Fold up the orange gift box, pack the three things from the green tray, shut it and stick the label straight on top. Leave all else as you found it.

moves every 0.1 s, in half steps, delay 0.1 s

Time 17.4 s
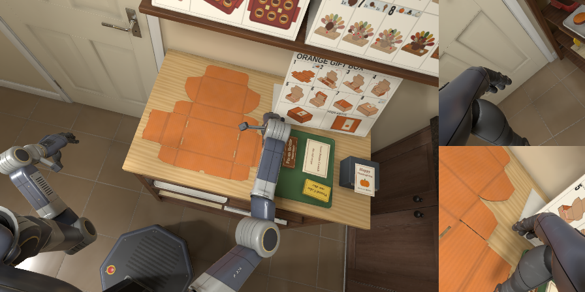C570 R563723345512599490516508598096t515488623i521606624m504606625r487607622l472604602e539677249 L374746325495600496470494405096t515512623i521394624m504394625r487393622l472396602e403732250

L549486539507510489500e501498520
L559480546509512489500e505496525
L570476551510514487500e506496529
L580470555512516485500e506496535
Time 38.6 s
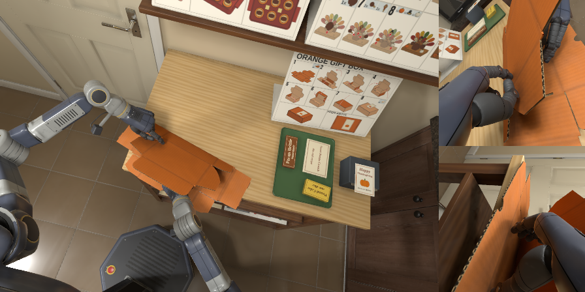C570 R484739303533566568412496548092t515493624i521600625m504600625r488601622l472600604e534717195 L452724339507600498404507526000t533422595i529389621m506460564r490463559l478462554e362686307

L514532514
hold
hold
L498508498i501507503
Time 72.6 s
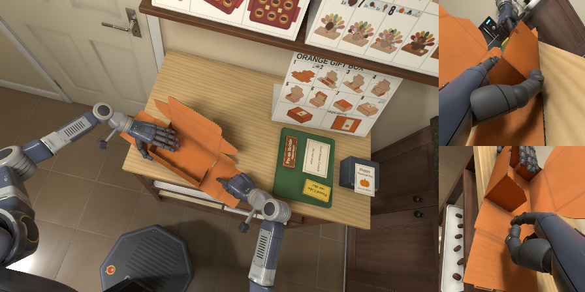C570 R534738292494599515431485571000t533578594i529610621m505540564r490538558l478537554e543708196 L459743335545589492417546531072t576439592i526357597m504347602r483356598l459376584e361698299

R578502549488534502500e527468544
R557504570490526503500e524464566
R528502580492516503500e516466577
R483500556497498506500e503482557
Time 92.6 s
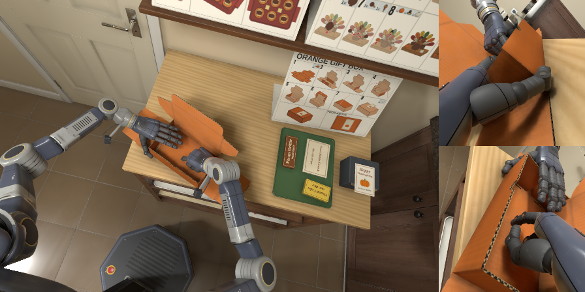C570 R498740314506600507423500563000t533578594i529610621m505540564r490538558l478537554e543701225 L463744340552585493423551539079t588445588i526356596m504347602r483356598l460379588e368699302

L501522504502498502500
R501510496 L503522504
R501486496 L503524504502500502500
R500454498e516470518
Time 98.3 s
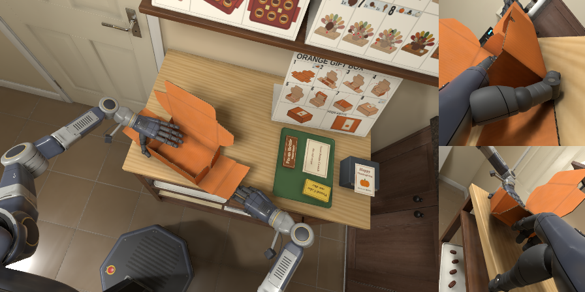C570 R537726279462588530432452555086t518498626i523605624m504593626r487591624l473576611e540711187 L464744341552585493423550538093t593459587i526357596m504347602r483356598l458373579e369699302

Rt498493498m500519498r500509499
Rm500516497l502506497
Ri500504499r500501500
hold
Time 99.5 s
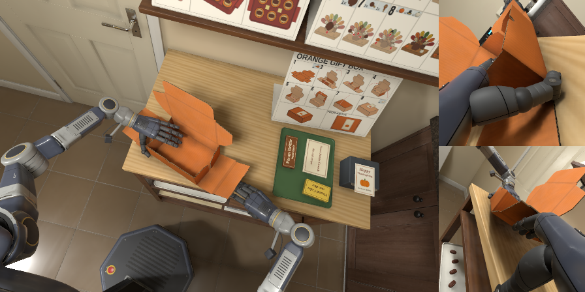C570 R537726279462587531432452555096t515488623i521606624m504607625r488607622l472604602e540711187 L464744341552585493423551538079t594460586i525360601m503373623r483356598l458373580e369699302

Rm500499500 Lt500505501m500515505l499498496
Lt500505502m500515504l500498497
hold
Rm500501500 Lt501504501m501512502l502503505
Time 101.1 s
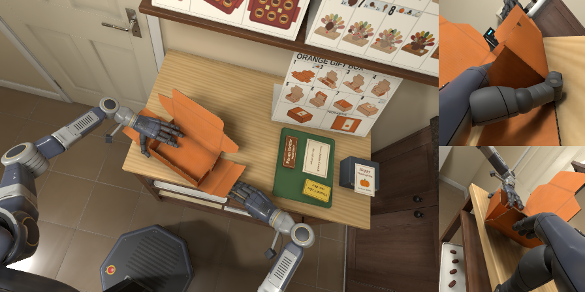C570 R537726279463588530432452556096t515488623i521606624m504606626r488607622l472604602e540711187 L464744341552585493423550539062t594462585i524362604m504407630r483356598l459381590e369699302

R468450530488492484500
R462450531488494484500
R451458534491498489500e528468530
R444472539495500493500e518478531
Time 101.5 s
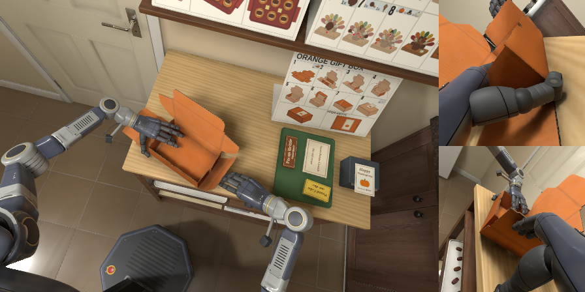C570 R530716285472594520424465555096t515488623i521606624m505606625r488607622l472604602e547704193 L464744341552585493423550539061t594462585i524362604m504409630r483356598l459381590e369699302

R440482541497500496500m499502500e510488536
R440488541497500496500e507490539
R440498541495500491500e506486543
R440506541493500489500e506482547
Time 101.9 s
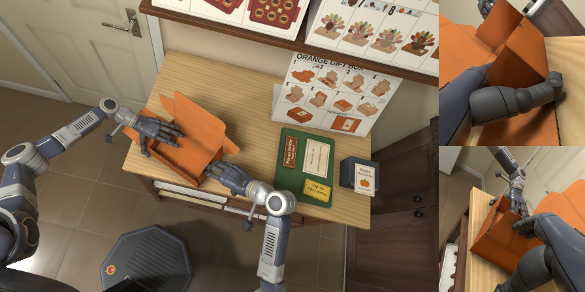C570 R517712293476596517423471556096t515488623i521606624m504607625r488607622l472604602e550700201 L464744341552585493423550539061t594462585i524362604m504410630r483356598l459381590e369699302

R449526536491500495500e501490542
R462542529490500501500
R478550517491500505500
R491546507495500509500m500503500
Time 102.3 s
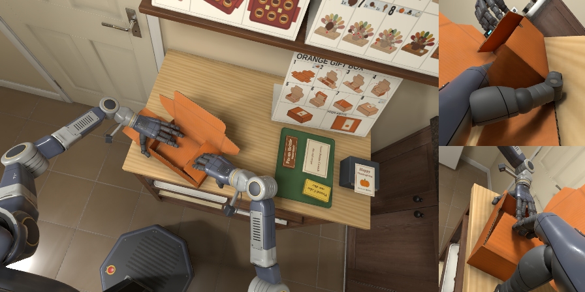C570 R507719300479597510422477558096t515488623i521606624m504606625r488607622l472604602e550698210 L464744341552585493423550539061t594462585i524362604m504410630r483356598l459381590e369699302

R498528500497500508500
R498510500
R498502500500500500500
hold
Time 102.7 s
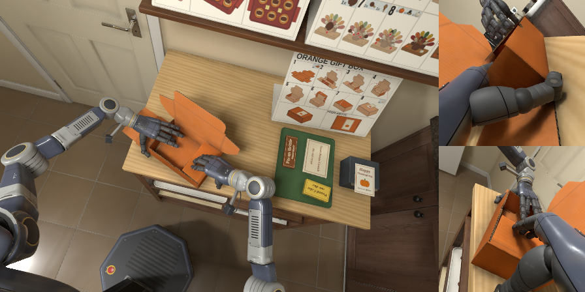C570 R507723300474596508423474559096t515488623i521606624m504608625r488607622l472604602e548702210 L464744341552585493423550539061t594462585i524362604m504410630r483356598l459381590e369699302

Rt500506501m500499500
Rt499513502
Rt498527503
Rt499532502
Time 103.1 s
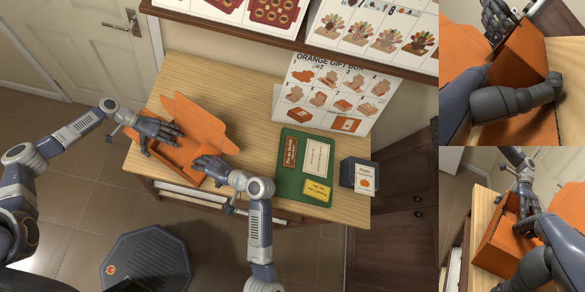C570 R507723300474596509423474559094t514498625i521606624m504609625r488607622l472604602e547702210 L464744341552585493423550539061t594462585i524362604m504410630r483356598l459381590e369699302

Rt501531499
Rt502520498
hold
hold
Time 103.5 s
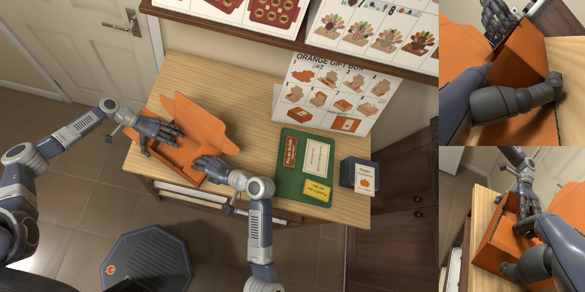C570 R507723300474596509423474558060t515532625i521606624m504609625r488607622l472604602e547702210 L464744341552585493423550539061t594462585i524362604m504410630r483356598l459381590e369699302

hold
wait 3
R495502505488500496500
R491504509477498493500
R491508509471496492500
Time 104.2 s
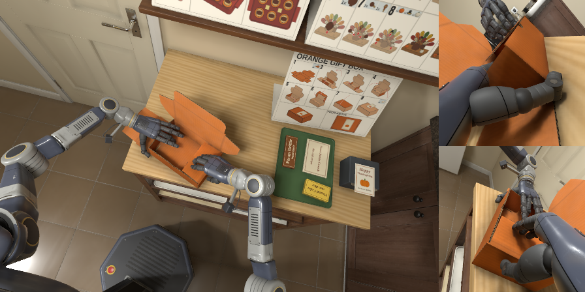C570 R506723301475597503423479560058t515534625i521606624m504608625r488607622l472604602e548701212 L464744341552585493423550539061t594462585i524362604m504410630r483356598l459381590e369699302

R491510509469496492500
R491514507469496492500
R492520503471496494500
R490526499472496496500
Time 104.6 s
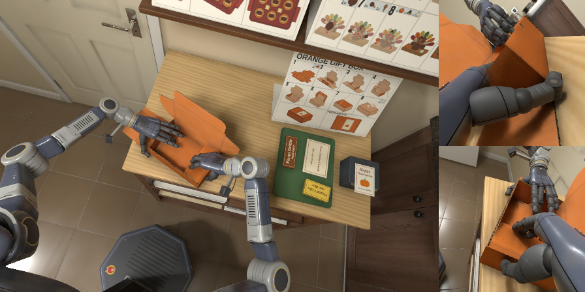C570 R505726301481596480420497560058t515534625i521606624m504608625r488607622l472604602e549693223 L464744341552585493423550539061t594462585i524362604m504410630r483356598l459381590e369699302

R489530494476498497500
R489530493478498497500e493490525
R491528493480498497500t500501499
R494516497488500498500
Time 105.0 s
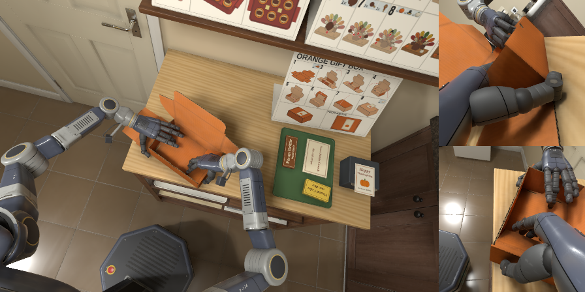C570 R503732299483591462419509558058t515534625i521606624m504608625r488608621l472604602e547690230 L464744341552585493423550539061t594462585i524362604m504410630r483356598l459381590e369699302

R496506499t499501499
Rt499502498
Rt499503498
Rt499512497i500498500m500492500r500496500l500495503
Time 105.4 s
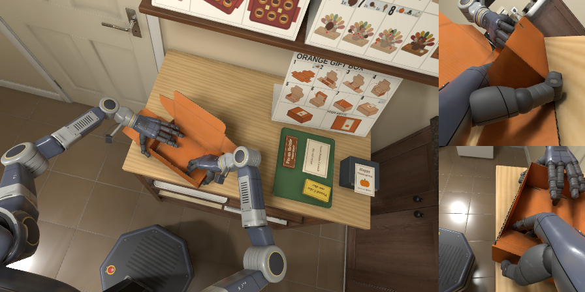C570 R502733299483590460419511558058t515533623i521606624m504608625r488607622l473605602e546690232 L464744341552585493423550539061t594462585i524362604m504410630r483356598l459381590e368699302

R500500500t501521495i500494502m500485502r499488502l499492505
Ri501486503m500486501r498485503
Rt500519494i503485503m498490502r495485502
R496498503500500500500i503485502m498490502r495485501l500498501
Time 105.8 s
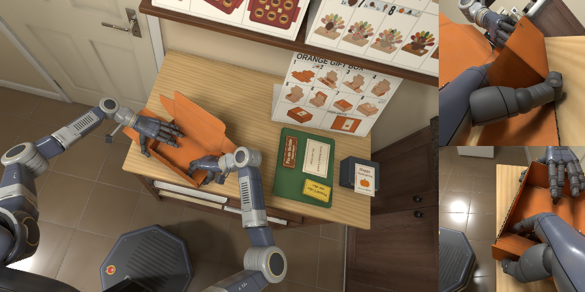C570 R503733299484590459419512557045t515537624i522596627m503600626r486596624l472598606e546690232 L464744341552585493423550539061t594462585i524362604m504410630r483356598l459381590e369699302

Rt499517494i501485501m497491502r496485500l500499501
Ri499486500m498491502r497485500
Ri498486499m500490501r499486500
Ri499489500m502489501r499494500
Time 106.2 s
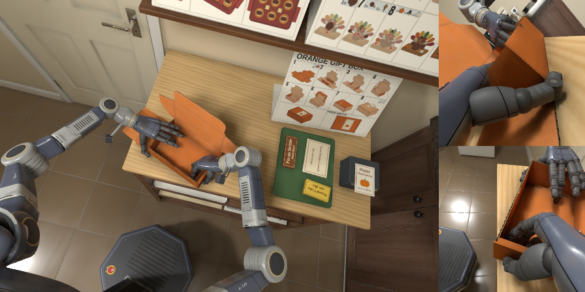C570 R503733298484590459419512557027t514540623i523577628m500588629r481583624l469594607e546690232 L464744341552585493423550539061t594462585i524362604m504410630r483356598l459381590e369699302

R493500505t501515494i499492500m503489500r498498500
Rt503515494i499491499m502489499r498499500
Rt504514494i499488498m501489498
Rt504514495i499488498m501489499
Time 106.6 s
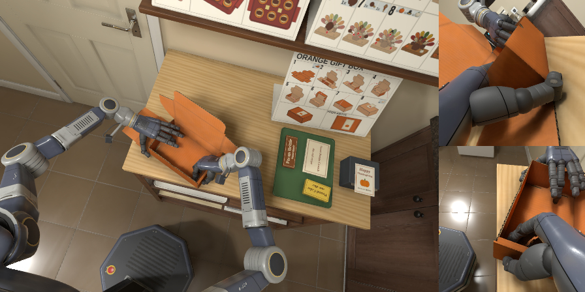C570 R503733298484590459419512557016t515541623i522569628m503573629r480580625l469594608e547690232 L464744341552585493423550539061t594462585i524362604m504410630r483356598l459381590e369699302

Rt504514495i499489498m501490499
Ri499490498m501490499
Rt502514494i498490497m500490497
Rt499504498i499494498m500494497r503494499l504497501
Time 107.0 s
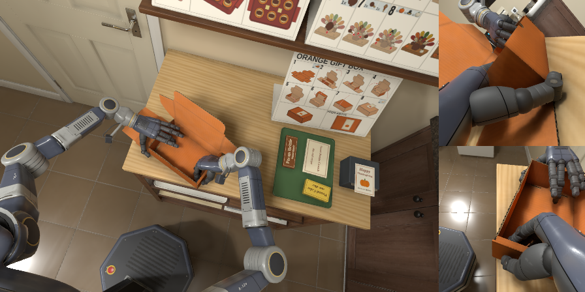C570 R503733299484590459419512557006t517540624i522560627m504562628r480580625l469594608e547690232 L464744341552585493423551539061t594462585i524362604m505410630r483356598l459381590e369699302

Rt499511495i499488496m501493496r507479497l504489502
Rt502524489i499483494m501491496r506473497l504482501
Rt503532484i499481492m501491496l502478499
Rl501477498
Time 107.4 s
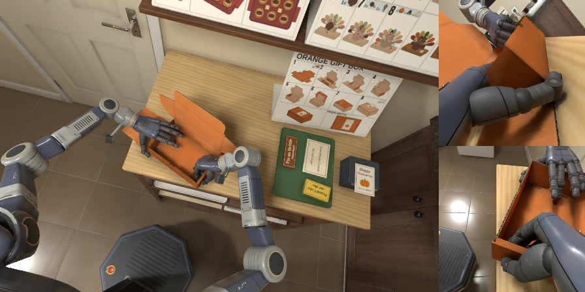C570 R503733299484590459419512557004t516538624i520557626m504558626r487558623l472576611e546690232 L464744341552585493423551539061t594462585i524362604m505410630r483356598l459381590e369699302

R500500502503500504500t504532483i499483493r502493497l500481499
R500500500507500509500i499484493m500493497r502492497
R500498500509500511500t504531484
R500498502509500511500r501493497l502497499
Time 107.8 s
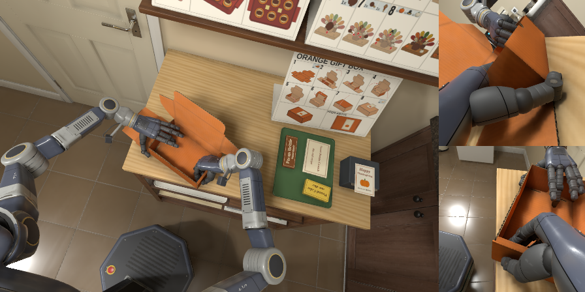C570 R502733299480590462418506557004t517539624i521557626m504558626r487557623l471556610e546691231 L464744341552585493423550539061t594462585i524362604m505410630r483356598l459381590e369699302

R500500502509502511500
R500500500508502513500
hold
R500500502502502502500
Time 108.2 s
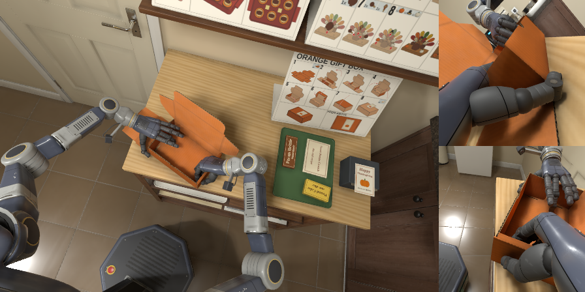C570 R503733299472590468418495557003t517539623i521557626m504558626r487557623l472556610e546695227 L464744341552585493423551539061t594462585i524362604m505410630r483356598l458382590e369699302

R498500504502502500500
hold
L496522498
Rm500494498 L497504496
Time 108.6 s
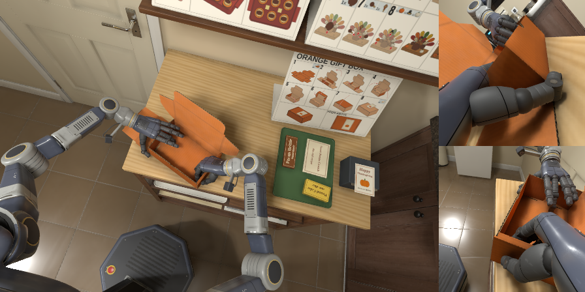C570 R503734299471590468418494557003t518539623i521557626m504558626r487557623l472556610e546696227 L464744341552585493423550539061t594462585i524362604m505410630r483356598l458382590e369699302

L497478496e488486502
R498498502 L496450498t502503499i500501501m500504500l502496495e481476506
Ri499481492m500494497l500497499 L496426498i500501501m500503500l502495495e479470507
R501502494499500504500 L492422497l501495494e479468509
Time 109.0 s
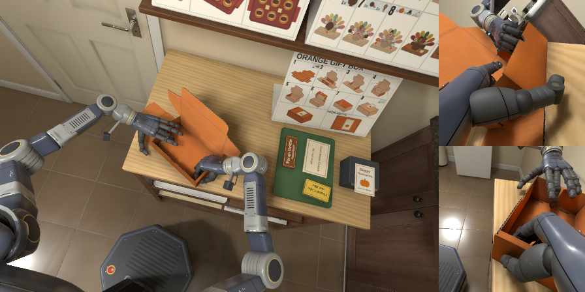C570 R502734300471590468418494557003t518541623i521559626m504558626r488555622l473554609e546695227 L464736341551586494422549539062t594466587i524363605m505415630r483356598l460380588e366696303

R501508494497500510500 L484426502l500498498e481468510
R498512498494500513500 L459450517e481474504
R498516498494498515500t500529485m500495498r500497498l501499500 L433476536e482480500
R497520496494498513500 L419490536499502508500e482476502
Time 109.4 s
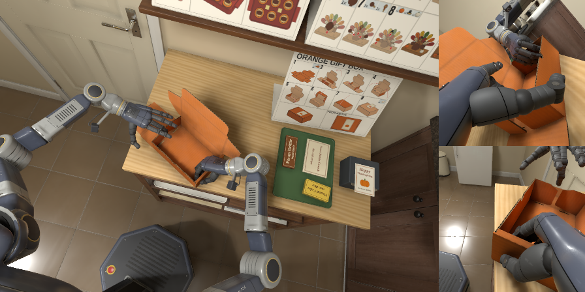C570 R502734299464587466419489557002t520541623i523559626m504557626r488554622l472553609e545696228 L457723344551586494422549540061t595466586i524364605m505417630r483356598l460377585e360689304

R497524496492498513500t499528485i497479491r500498499l500499500 L414492525498502518500e479468503
R495524495493500509500t499528486m501491495r501497499 L418490513497504526500e479458505
L425488504494506529500e481450508
L438488498494506529500e485452508
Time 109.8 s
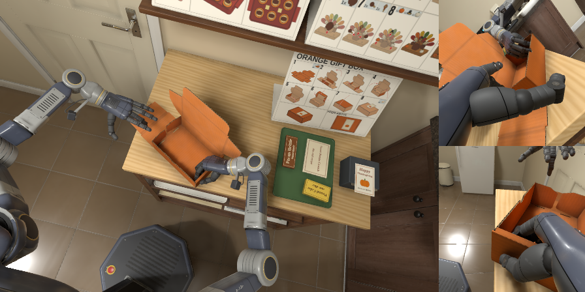C570 R502734300459585466419484556002t521540623i525559626m504556625r488553621l472552609e543697229 L438721348538592492417538541061t595466586i524364605m505417630r483356598l460377585e355683304

L448490497497504526500e487460504
R497520492492502501500 L468494498498502516500
R497516490491502493500 L488496498
R497512490491502489500 L498500500500500502500
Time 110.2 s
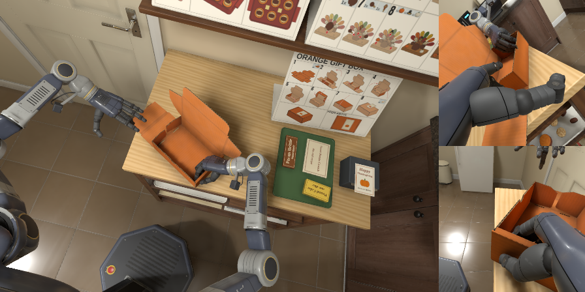C570 R502734300461586466419486557002t521540623i525559626m504556625r488554621l472552609e544697229 L427720348524596488413527542061t595466586i524364605m505417630r483356598l460377585e352674305

R497508490494502487500
R498508488 L502498496
hold
R499508490498500498500
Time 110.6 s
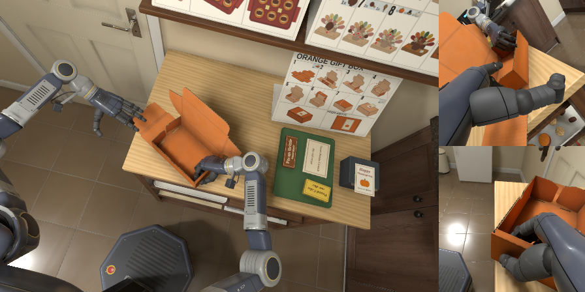C570 R502734299467587464419493558002t521540623i525559626m504557625r488555621l472553609e545696228 L427720348523596488413526542061t595466586i524364605m505417630r483356598l460377585e352674305

hold
R501510494
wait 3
L501498496
hold
hold
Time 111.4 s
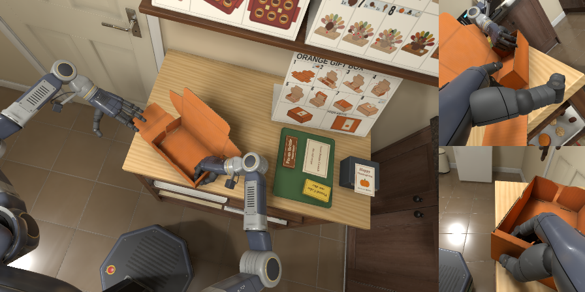C570 R502734299467587464419493558002t521540623i525559626m504557625r488555621l472553609e545696228 L427720348524596488413526542061t595466586i524364605m505417630r483356598l460377585e352674305

hold
Lt498504505i499503503m500499500
Lt485518520i499512509m500494499r501504504l501501501
Lt459533534i498519514m500486498r502513511l503505506
Lt433537530i498521513m500484497r503523518l506507508
Lt443527515m499484496r503528517l509512512
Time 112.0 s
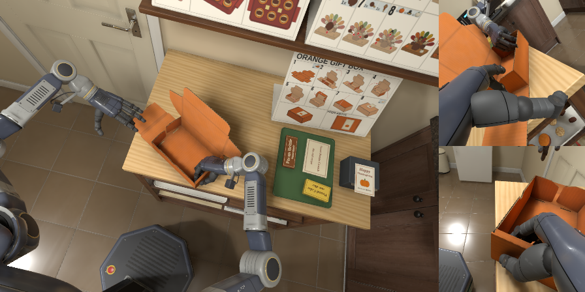C570 R502734299467587464419493558002t521540623i525559626m504557625r488555621l472553609e545696228 L427720348524596488413526542078t578486608i523376615m505410629r484362604l461379587e352674305

Lt463513502i499512505l508513511
Lr502513505
Lt493501499l503505504
hold
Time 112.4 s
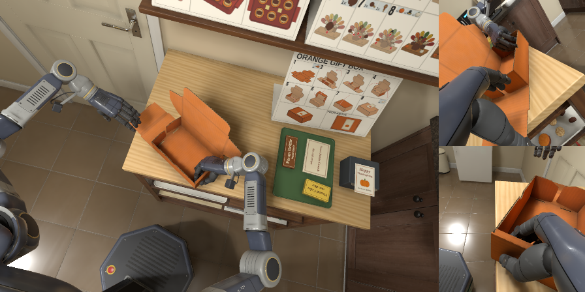C570 R502734299467587464419493558002t521540623i525559626m504557625r488555621l472553609e545696228 L427720348524596488413526542096t518512623i521394624m504394626r487390621l470393601e352674305

Rt499528486r500495498l501499500 Lr500501500
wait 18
Rt500528486l499499500
hold
hold
hold
